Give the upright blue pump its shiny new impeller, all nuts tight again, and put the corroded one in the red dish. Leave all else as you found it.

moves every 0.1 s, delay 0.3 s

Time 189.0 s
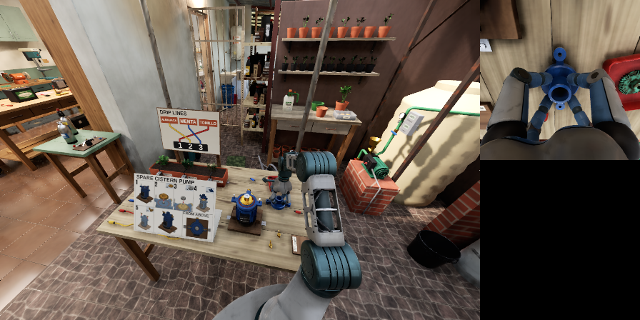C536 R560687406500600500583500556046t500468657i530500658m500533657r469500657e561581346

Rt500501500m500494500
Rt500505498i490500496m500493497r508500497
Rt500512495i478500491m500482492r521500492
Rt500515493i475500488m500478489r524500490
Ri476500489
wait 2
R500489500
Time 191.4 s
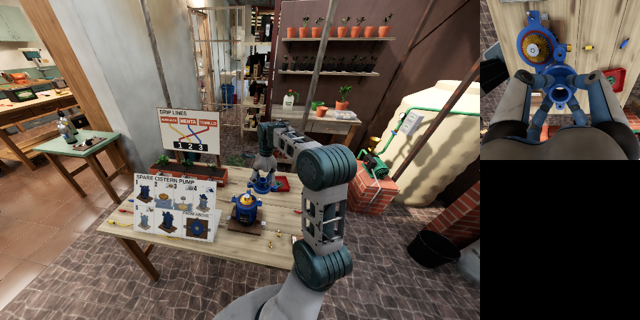C536 R528634387500600500583500556034t500474657i526500658m500527657r473500657e552560320

R478508487
R488513493
R495513498
R499507499
R500501499500501500500
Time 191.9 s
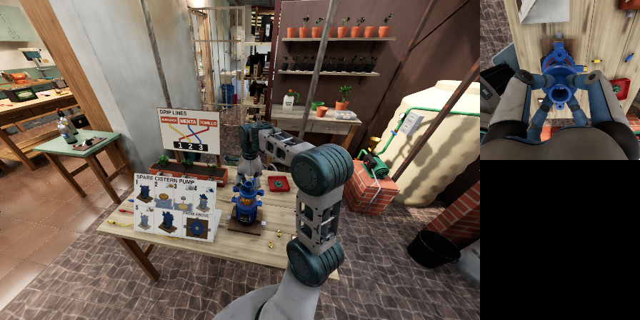C536 R512633378500600500583500556034t500474657i526500658m500527657r473500657e547559316

hold
hold
hold
hold
R500500500500499500500
R500502500
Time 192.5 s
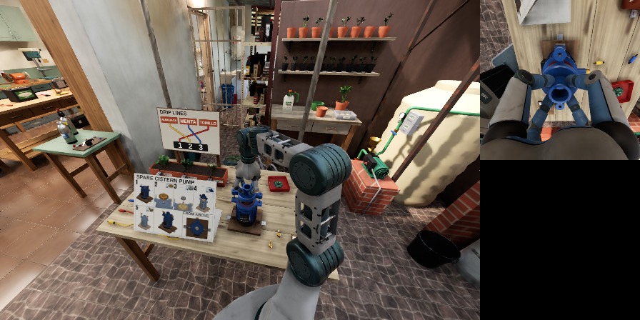C536 R511637378500600500583500555034t500474657i526500658m500527657r473500657e546559316

R500503500
R500503500
R500503500
R501503500m500470483
R501503499
R500504499
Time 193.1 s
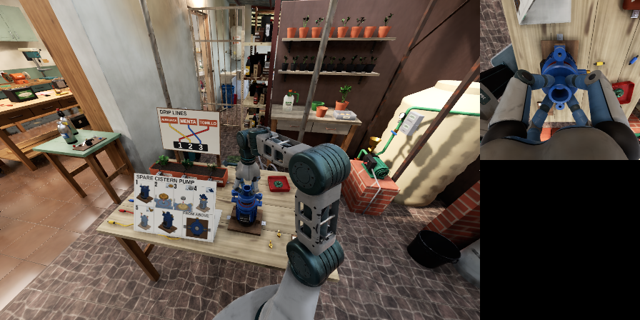C536 R511639378500600500583500556034t500474657i526500658m500527657r473500657e546559317

R499504500
R500503500
R500503500
R500503499
R500503499
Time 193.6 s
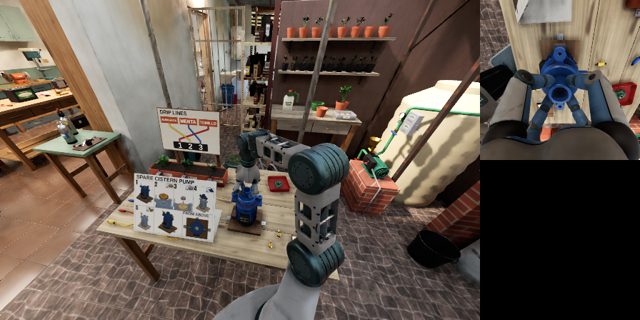C536 R511642378500600500583500556034t500473657i526500658m500527657r473500657e546559317

R500503500
R500503500
R500504500
R500504499e502503502
R500503500
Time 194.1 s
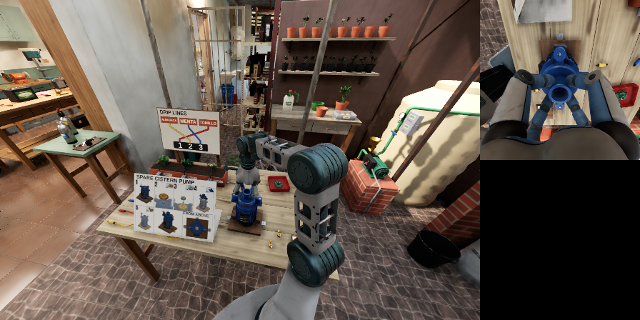C536 R511644378500600500583500556034t500473657i526500658m500527657r473500657e545559318

R501502500
R500502500
R500498500
hold
hold
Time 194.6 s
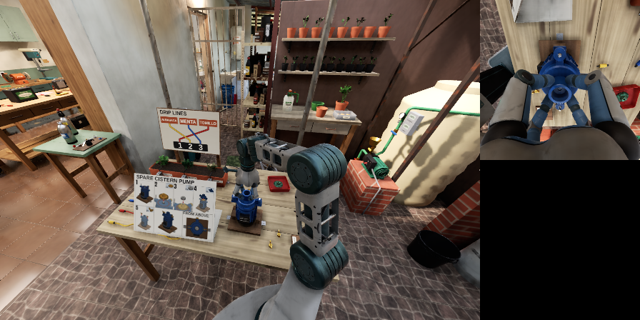C536 R511647378500600500583500556034t500473657i526500658m500527657r473500657e546560319

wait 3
R500500500t500515493i474499487m500476487r524499488
Rt500506498i490500496m500490496r510500496
Rt500499500i501500500m500501500r499500500
Rt500497500i503500500m500503500r497500500
Rt500495500i505500500m500505500r495500500
Rt500491500i510500500m500508500r492500500
Rt500493500i508500500
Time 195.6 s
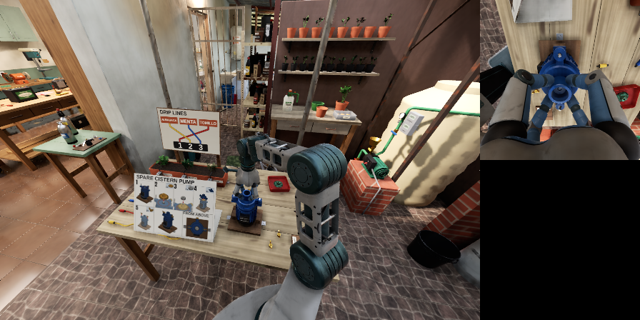C536 R511647378500600500583500556037t500472657i528500658m500528658r472500657e546560319

Rt500496500i505500500
hold
hold
R500491499t500504500i494500500m500495500r505500500
R501481499t500510500r510500500
R502476499t500507501i494500500m500494500r505500500
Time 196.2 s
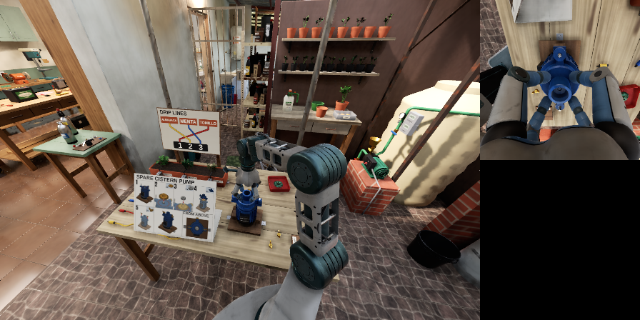C536 R511647378500600500583500556054t500464657i537500658m500537658r463500658e546560319

R505476498t500505500i494500500m500494500r505500500
R514480493500499500500t500503500i495500500m500494500r504500500
R524486487500498500500t500504498i494500498m500495498r506500498
R534492481499498500500t500510496i486500494m500487494r514500494
R540498478499498500500t500500501i499500500m500499500r501500500
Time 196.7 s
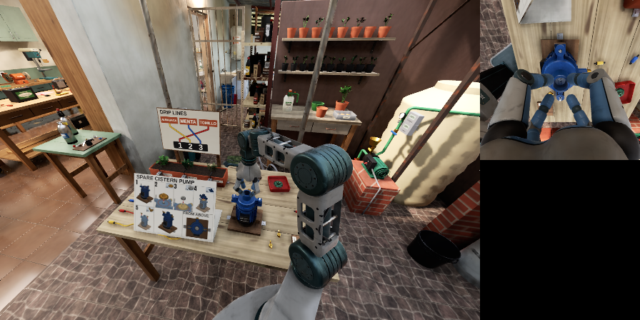C536 R512638378500600500583500556040t500471658i530500658m500531658r470500658e547559316

R542507478500498500500t500498501
R542515478500497500500t500495502r494500503
R537525480499497499500
R532533483499498499500
R527539486500498500500i501500500
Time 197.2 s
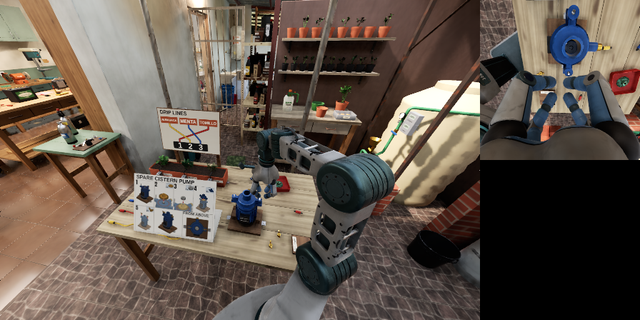C536 R530635368500600501581500559029t500476657i523500656m500524656r477500656e558557303

R522543488500498500500
R517546491500498500500
R513548494500498500500
R509548495500497500500
R507546496
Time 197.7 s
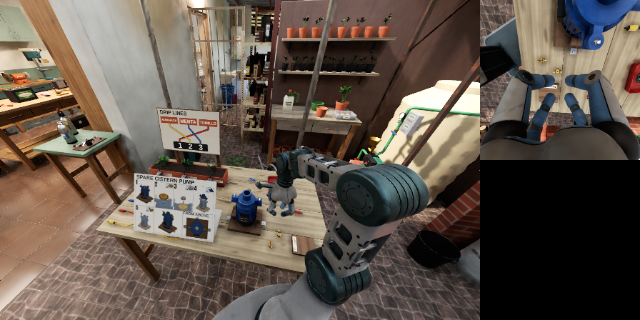C536 R547653359500600500578500562033t500474657i526500658m500526657r474500657e563557297

R504541498501499500500e498510525
R502535499501499500500
R501527499
R499519500
R499510500
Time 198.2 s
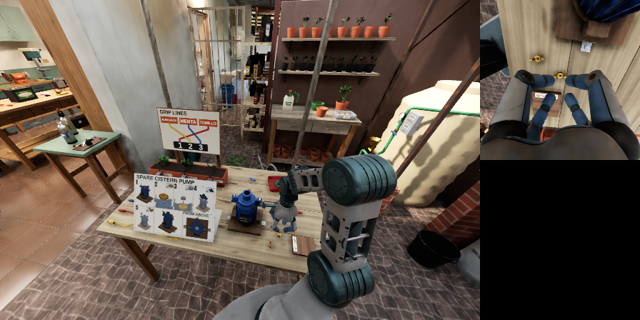C536 R552678357500600499576501565034t500474657i526500657m500526657r474500657e562560309

hold
hold
hold
R501509500
R501517501
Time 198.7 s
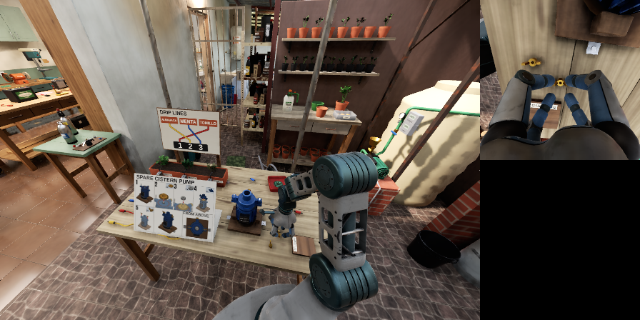C536 R552687357500600500575500566034t500474657i526500657m500526657r474500657e561563316

R500519501
R500515500
R500509499
R500503500
hold
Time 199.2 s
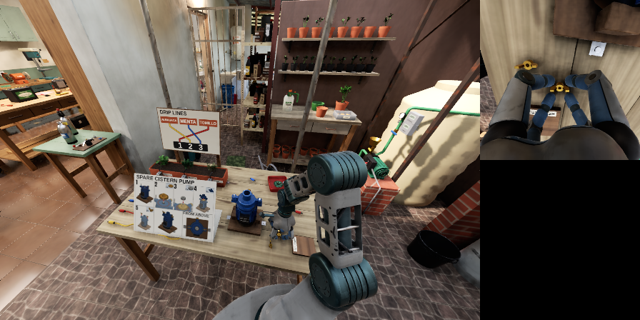C536 R552694357500600500575500566034t500474657i526500657m500526657r474500657e560565321

hold
R500496500
R500492500500498500500
R500492500500492500500
R500495500500485500500
R500497500500482500500
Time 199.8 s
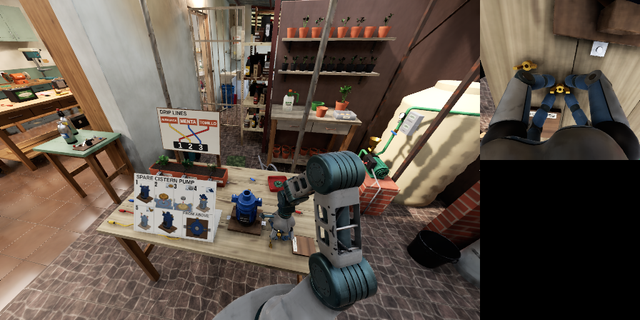C536 R552694357500600500575500566033t500474657i526500657m500526657r474500657e560566322

R500497500500481500500
R500497500500481500500
R500497500500481500500
R500497500500482500500
R500497500500482500500
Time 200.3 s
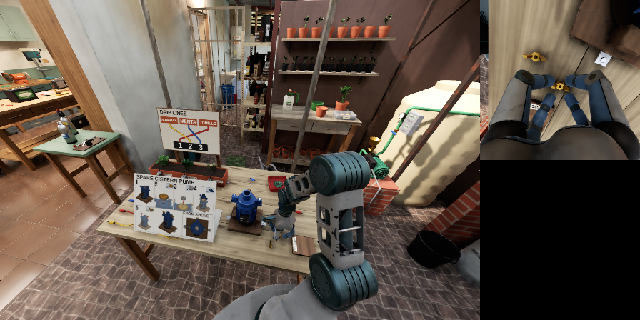C536 R552691357500600500553500585034t500474657i526500657m500526657r474500657e560565320

R500498500500481500500
R500498500500481500500
R500497500500482500500
R500497500500482500500
R500497500500482500500
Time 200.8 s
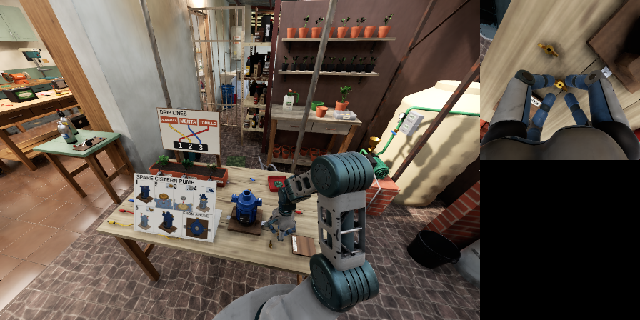C536 R552690357500600500520500598034t500474657i526500657m500526657r474500657e561564318

R499497500500481500500
R499498500500481500500
R500498500500482500500e502502496
R500499500500482500500
R501500500500482500500
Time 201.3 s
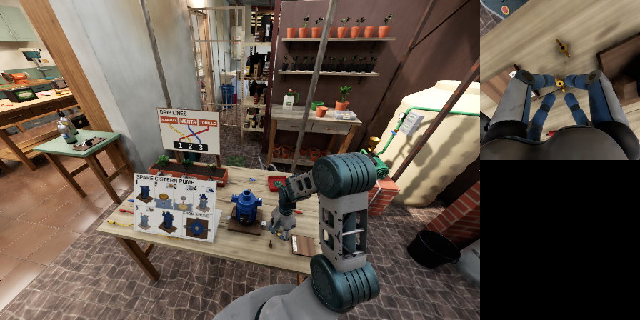C536 R552688357500600500485500599034t500474657i526500657m500526657r474500657e561564317

R500501500500481500500
R500502500500481500500
R500503500500482500500
R500503500500483500500
R500501500500489500500
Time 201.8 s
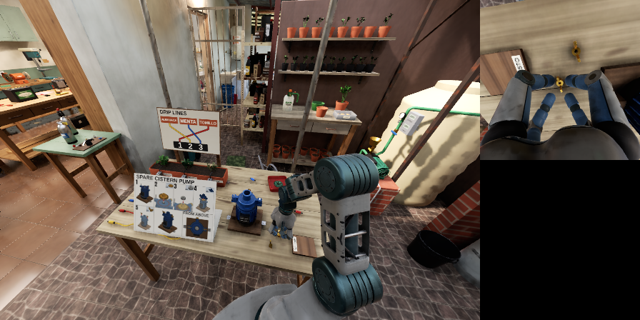C536 R552688357500600500452500588034t500474657i526500657m500526657r474500657e562564316

R500500500
hold
hold
R500507500
R500514499
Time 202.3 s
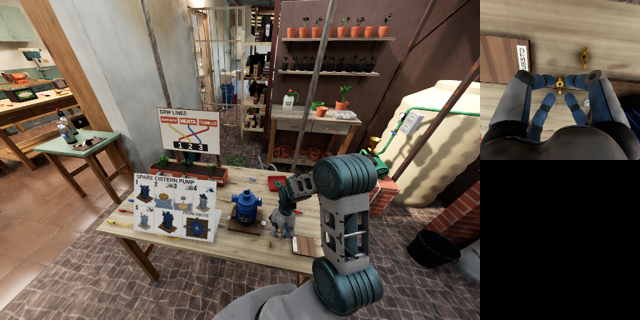C536 R552689357500600500436500577034t500474657i526500657m500526657r474500657e561564317

R500515500
R500511500
R500506500
hold
hold
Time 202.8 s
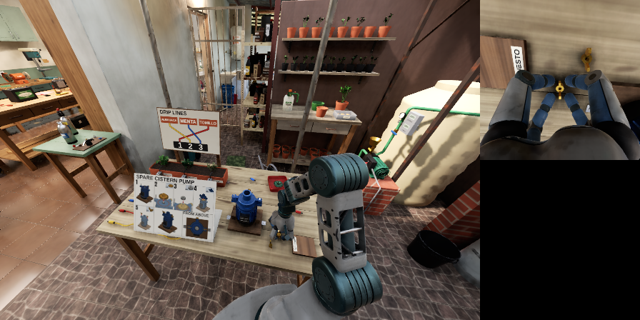C536 R552694357500600500436500577034t500474657i526500657m500526657r474500657e561566320

Rt500504500i495500500m500496500r504500500
hold
Rt500504500m500495500
Rt500504500i495500500m500495500r504500500
Rt500504500i495500500m500495500r504500500
Rt500504500m500495500r504500500
Rt500504500i495500500m500495500r504500500
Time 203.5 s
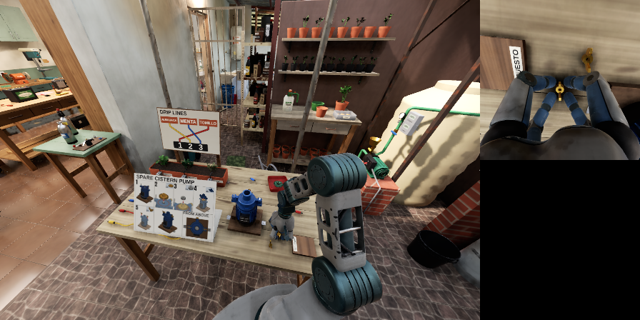C536 R552694357500600500436500577027t500477657i522500657m500523657r477500657e560567321

Rt500504500i495500500m500495500r504500500
Rt500504500m500495500r504500500
Rt500504500i495500500m500495500r504500500
Rt500501499i498500499m500498499r501500499
Rt500504498i493500497m500493497r506500497
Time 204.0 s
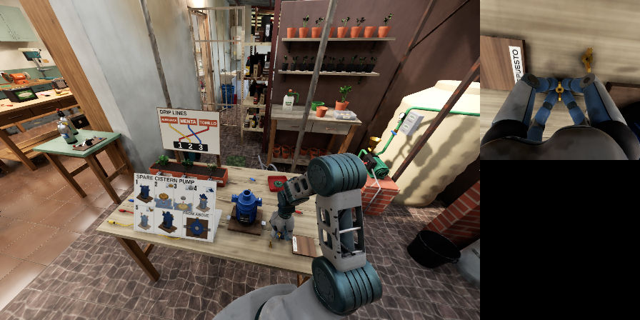C536 R552694357500600500436500577014t500483657i516500657m500516657r483500657e560567321

Rt500507496i488500493m500488493r511500494
Rt500509495i486500492m500486492r513500493
Ri487500493
Rt500508496
Rm500488494
hold
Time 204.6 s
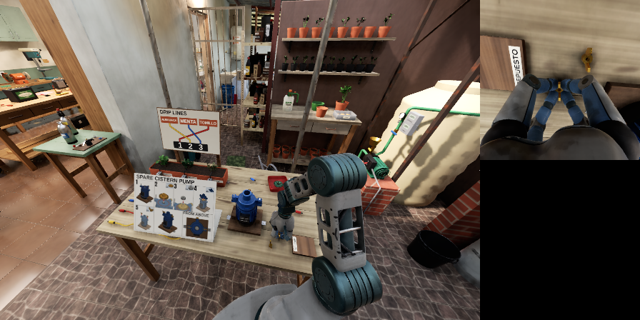C536 R552694357499600500436500577011t500484657i514500657m500514657r484500657e560567321

hold
R500491499
R500480499500501499500
R499471500500505499500
R498466501500509500500
R497465502500514500500
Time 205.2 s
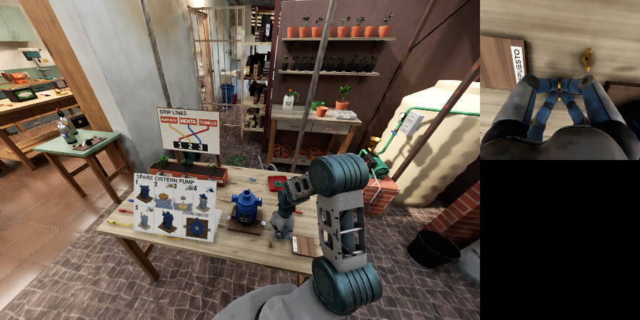C536 R552692357500600500436500577011t500484657i514500657m500514657r484500657e560566320

R496465502500518500500
R494465503499519500500
R493466504499519500500
R491467504499519500500
R489467505500519500500
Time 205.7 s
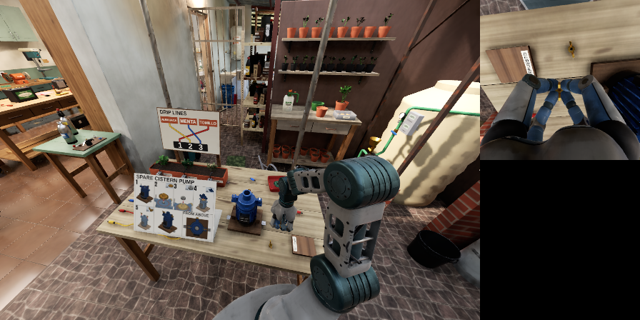C536 R551674357500600501456499590011t500484657i514500657m500514657r484500657e563560307

R486468506500519500500
R484469507499519500500
R482471508499519500500
R480473509500519500500
R477476510500519500500
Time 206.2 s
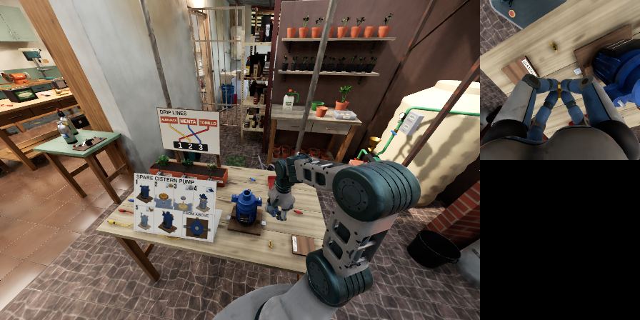C536 R545656360500600500489500599011t500484657i514500657m500514657r484500657e563557299

R475478511500519500500e494501511
R473481512500519500500
R473483512500519500500
R470486514500519501500
R469490514500519501500
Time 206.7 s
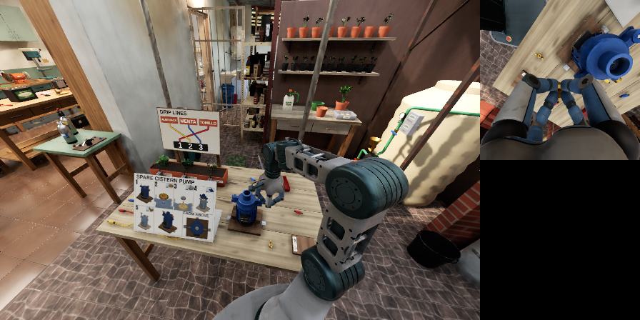C536 R533643365500600500525500597011t500484657i514500657m500514657r484500657e560557301

R469492513500519500500
R468495514500518500500
R468498514500518500500
R468500514500519500500
R468503514500519500500
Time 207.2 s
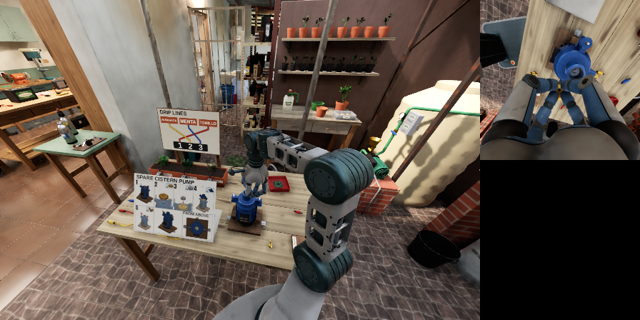C536 R516636372500600500557500582011t500484657i514500657m500514657r484500657e552558310

R469506513501518500500
R475511511501512500500
R482515508501506500500
R490516505
R497514501500500501500
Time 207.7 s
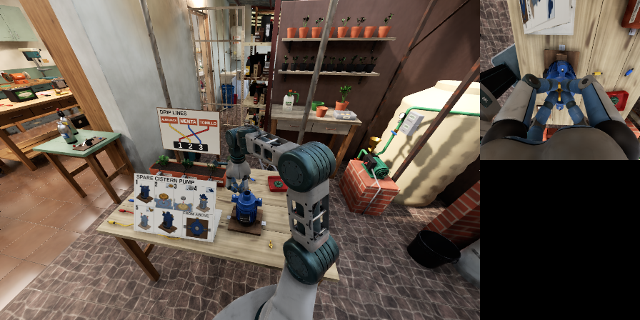C536 R500638380500600500581500559011t500484657i514500657m500514657r484500657e541560320

R500508499
hold
R500501500
hold
hold
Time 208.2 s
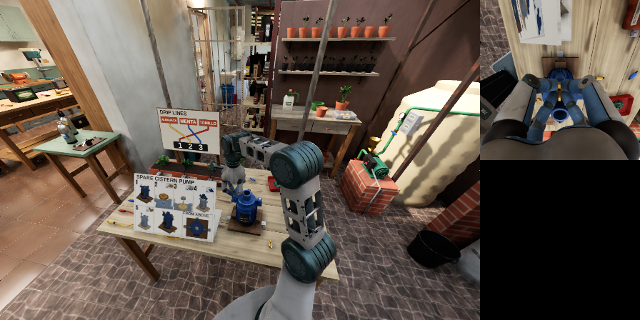C536 R496645381500600500583500556011t500484657i514500657m500514657r484500657e536562324

R500500501i488499494m499487493r512499494
R500501501
R500503501
R500504500
R500504500
R500504500
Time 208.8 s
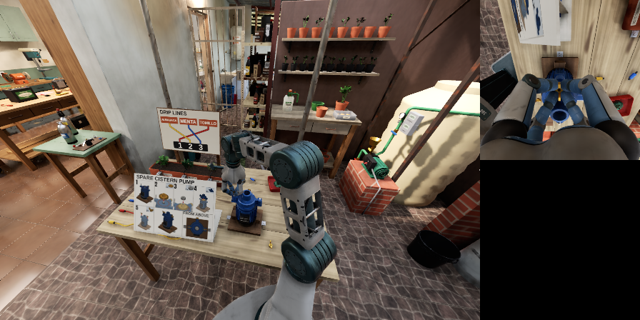C536 R496645381500600500583500556011t500484657i514500657m500514657r484500657e537562324

R500504500
R500504500
R500504500
R500504500t500507497i488499494m499487493r513499494
R500500500i488499494m499487494r513499494
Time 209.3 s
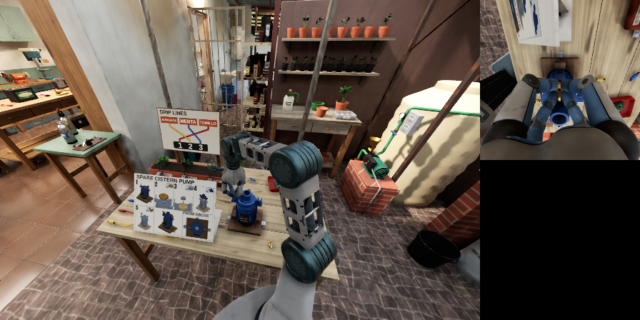C536 R496647382500600500583500556011t500484657i514500657m500514657r484500657e536562325

Ri488499494m499488494r513499494
Ri488499493m499488493r513499493
Ri488499494m499488493r513499493
Ri488499493m499488493r513499493
Ri488499494m499488493r513499493
Rt500506497i491499495m499490495r510499495
Rt500502499i496500498m500496498r504500498
Rt500499500i501500500m500501500r499500500
Rt500497500i503500500m500503500r497500500
Rt500495500i505500500m500505500r495500500
Rt500490500i512500500m500511500r490500500
Rt500492500i510500500
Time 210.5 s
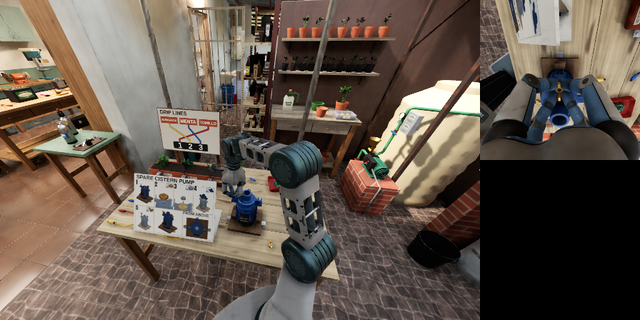C536 R496648381500600500583500556013t500483657i515500657m500515657r483500657e536562325

Rr494500500
hold
hold
hold
R500493500t500488500i512500500m500512500r488500500
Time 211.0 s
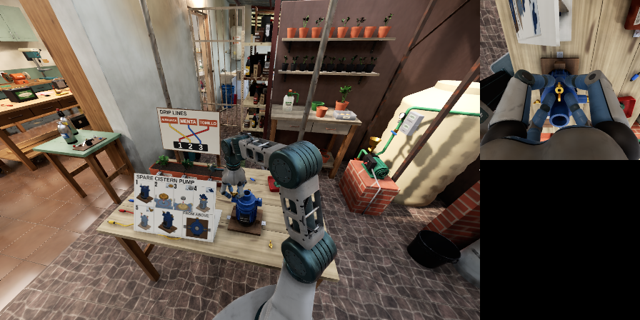C536 R496648381500600500583500556034t500473657i526500657m500526657r473500657e536562325

R500487500500499500500t500476500i524500500m500524500r476500500
R499486500500495500500t500476500i524500500m500524500r476500500
R500488500500490500500i517500500m500517500r483500500
R500491502500486500500t500494500
R500492504500483500500
R500494507500482500500
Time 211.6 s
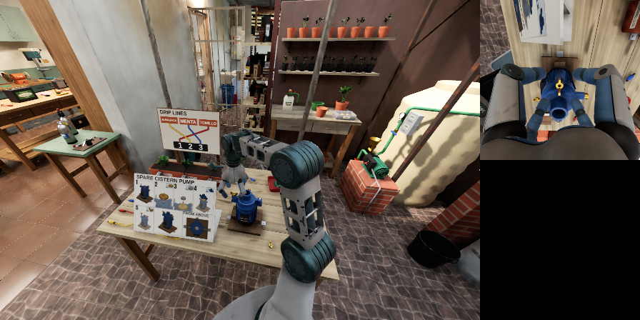C536 R496643382500600500580500560078t500451657i547500657m500547657r452500657e537561324

R500497508500483499500
R500498509500483500500
R500499509500483500500
R501500510500483500500
R501501509500483500500
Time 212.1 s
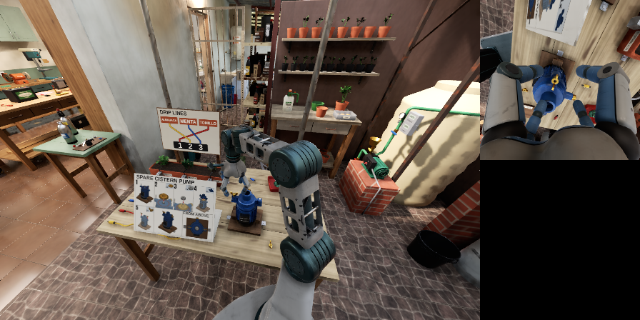C536 R496640384500600500557500582085t500448657i552500657m500552657r448500657e536562325

R501503508500483500500
R500505507501483500500
R500507505501485500500
R500509501500488500500
R500513500500493500500
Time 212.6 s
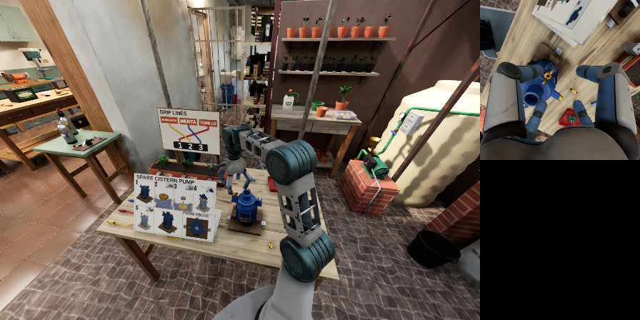C536 R497641389500600499528501596086t500448657i552500657m500552657r448500657e535563329

R499514500
R496509503
R493503506
R492500509
R494500510
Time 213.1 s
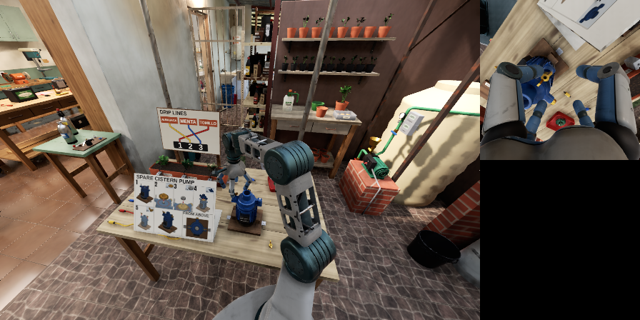C536 R496646390500600500513500599086t500448657i552500657m500552657r448500657e534565330

R499500511
R502500512
R506500512t500503500
R509500510t500505500
R512500506
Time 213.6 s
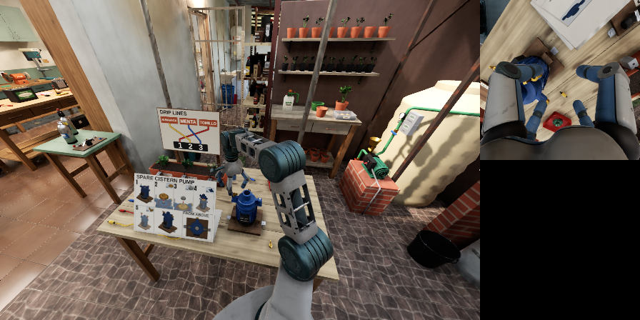C536 R494647395500600500513500599089t500445657i552500657m500552657r448500657e531567335

R514500502t500505500
R515501498t500504500
R513501494
R511501490
R508500488t500498500
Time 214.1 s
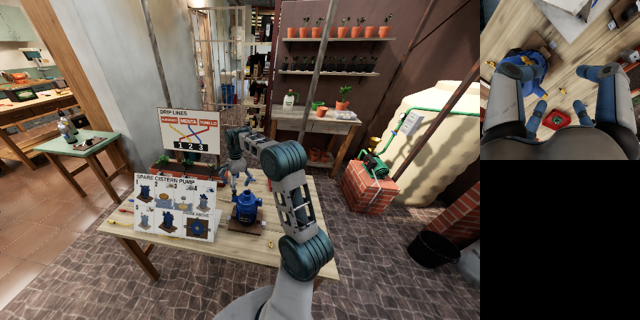C536 R499647398500600500514500599084t500449657i552500657m500552657r448500657e532567336

R503500487t500496500
R499501486t500495500
R495501487t500493500
R491500489t500492501
R488500493t500493501e497502499
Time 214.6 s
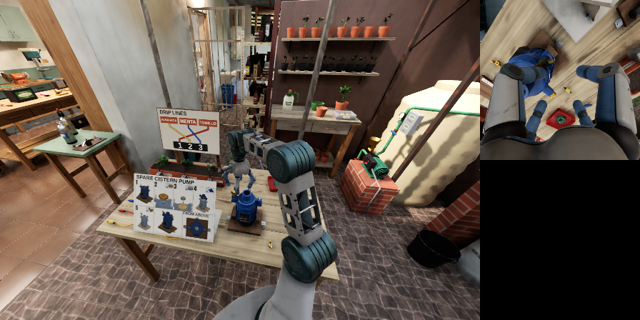C536 R502647394500600500514500599080t500453657i552500657m500552657r448500657e536565332

R487501497t500495501
R488500501
R488500505
R490500508
R493500511t500501500
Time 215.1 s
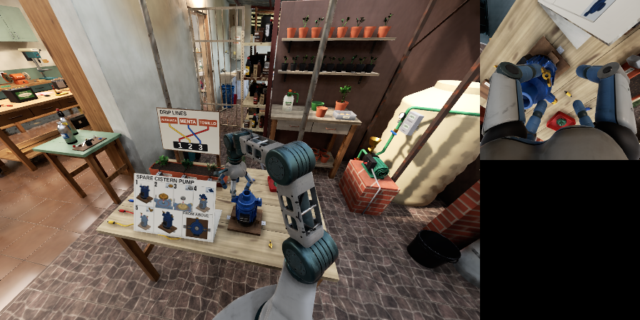C536 R497647390500600500513500599088t500445658i552500657m500552657r448500657e535565331

R497500512t500503499
R501501512t500504499
R506500511t500506499
R508500509
R511500507t500507500
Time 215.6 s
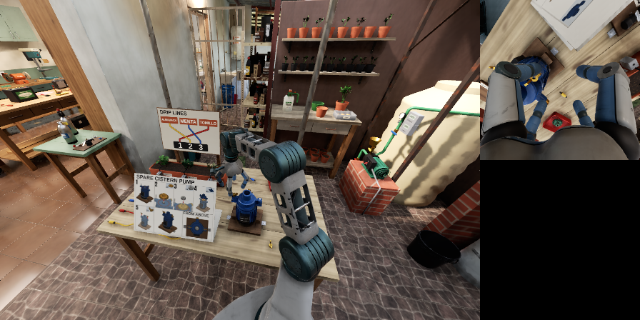C536 R494647395500600500513500599091t500442658i552500657m500552657r448500657e531567335

R513501504t500507500
R511501501t500506500
R506500499
R503500499
R502500499t500499500
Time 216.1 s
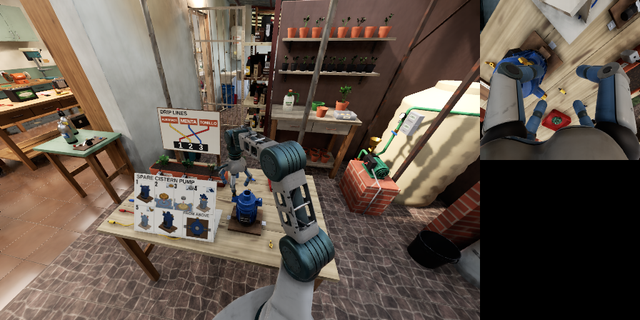C536 R498647399500600500514500599084t500449657i552500657m500552657r448500657e532568336

hold
R506500496t500498500
R510500493t500497500
R510500490
R507501488t500496500
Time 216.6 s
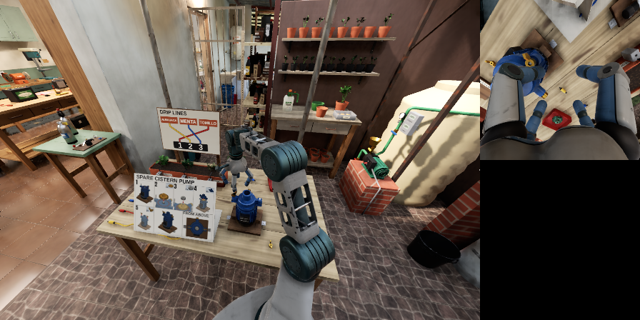C536 R499647398500600500514500599082t500451657i552500657m500552657r448500657e533568336

R503501487t500495500
R499501486t500494501
R494501486t500494501
R491501489t500494501
R488500493t500495500
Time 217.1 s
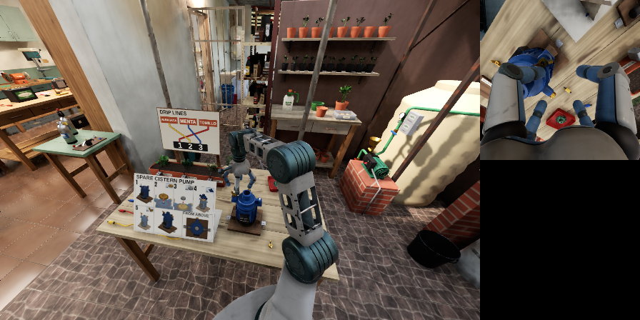C536 R502647394500600500514500599082t500451657i552500657m500552657r448500657e536566332

R486500497t500496500
R486500501
R488500506t500499500
R491500510t500501500
R494500511t500503500
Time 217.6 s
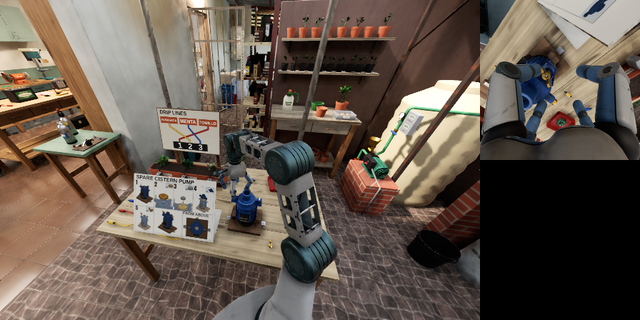C536 R497647390500600500513500599089t500444658i552500657m500552657r448500657e534565331

R499500512t500504500
R503500512t500505500
R507500511t500506500
R510501509t500507500
R513501505t500507500
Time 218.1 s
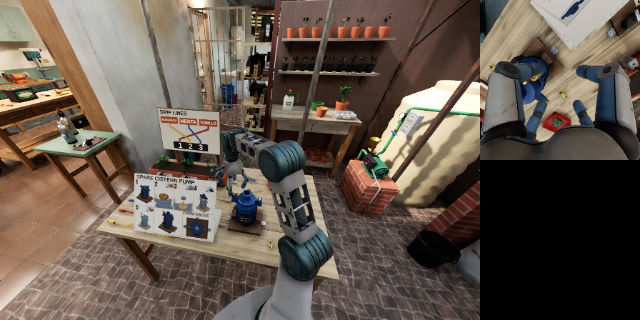C536 R494647395500600500513500599090t500443658i552500657m500552657r448500657e531567335

R515501501t500506499
R516500496
R513500492
R509501489
R505501487t500497501
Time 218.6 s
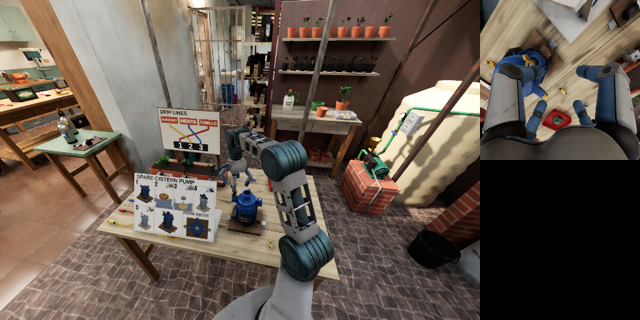C536 R499647398500600500514500599083t500451657i552500657m500552657r448500657e532567336

R501501486t500496501
R497501486t500494501
R493501488t500493501
R489500490t500492501e499501497
R486501494t500493501
